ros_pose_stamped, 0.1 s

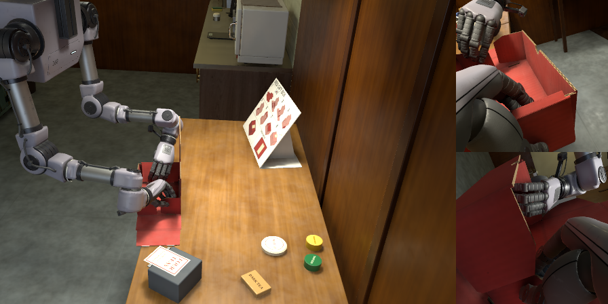R 470 -113 835, 50 42 -76, -24 91 35, 0, tips 15 39 123, 21 50 125, 5 53 124, -12 57 121, -28 49 109. L 349 80 815, -33 -17 -93, -29 95 -8, 28, tips 15 -29 123, 23 -71 125, 5 -74 125, -13 -75 121, -33 -72 109. Base. Camera 879 -1340 1763, -14 86 -49, 98 19 5
right_pose: {position: {x: 0.4704, y: -0.1128, z: 0.8352}, orientation: {x: -0.066, y: 0.935, z: 0.207, w: 0.280}}
right_gripper: {position: 0.0000}
right_thumb: {thumb_x: 0.0150, thumb_y: 0.0390, thumb_z: 0.1229}
right_index: {index_x: 0.0207, index_y: 0.0502, index_z: 0.1246}
right_middle: {middle_x: 0.0050, middle_y: 0.0530, middle_z: 0.1243}
right_ring: {ring_x: -0.0116, ring_y: 0.0568, ring_z: 0.1213}
right_little: {little_x: -0.0284, little_y: 0.0488, little_z: 0.1094}
left_pose: {position: {x: 0.3488, y: 0.0798, z: 0.8146}, orientation: {x: 0.137, y: -0.972, z: 0.064, w: 0.180}}
left_gripper: {position: 0.0285}
left_thumb: {thumb_x: 0.0150, thumb_y: -0.0287, thumb_z: 0.1233}
left_index: {index_x: 0.0226, index_y: -0.0708, index_z: 0.1248}
left_middle: {middle_x: 0.0050, middle_y: -0.0735, middle_z: 0.1247}
left_ring: {ring_x: -0.0133, ring_y: -0.0746, ring_z: 0.1209}
left_little: {little_x: -0.0334, little_y: -0.0723, little_z: 0.1092}
base: {forward: 0.0000, left: 0.0000, turn_left: 0.000}

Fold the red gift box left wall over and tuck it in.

right_pose: {position: {x: 0.4692, y: -0.1122, z: 0.8322}, orientation: {x: -0.065, y: 0.936, z: 0.208, w: 0.277}}
right_thumb: {thumb_x: 0.0201, thumb_y: 0.0620, thumb_z: 0.1129}
right_index: {index_x: 0.0187, index_y: 0.0307, index_z: 0.1139}
right_middle: {middle_x: 0.0050, middle_y: 0.0445, middle_z: 0.1197}
right_ring: {ring_x: -0.0116, ring_y: 0.0549, ring_z: 0.1209}
right_little: {little_x: -0.0288, little_y: 0.0487, little_z: 0.1094}
left_pose: {position: {x: 0.3458, y: 0.0839, z: 0.8148}, orientation: {x: 0.136, y: -0.969, z: 0.068, w: 0.193}}
left_gripper: {position: 0.0133}
left_thumb: {thumb_x: 0.0183, thumb_y: -0.0603, thumb_z: 0.1100}
left_index: {index_x: 0.0208, index_y: -0.0529, index_z: 0.1196}
left_middle: {middle_x: 0.0050, middle_y: -0.0629, middle_z: 0.1217}
left_ring: {ring_x: -0.0133, ring_y: -0.0697, ring_z: 0.1202}
left_little: {little_x: -0.0344, little_y: -0.0683, little_z: 0.1092}
base: {forward: 0.0000, left: 0.0001, turn_left: 0.000}
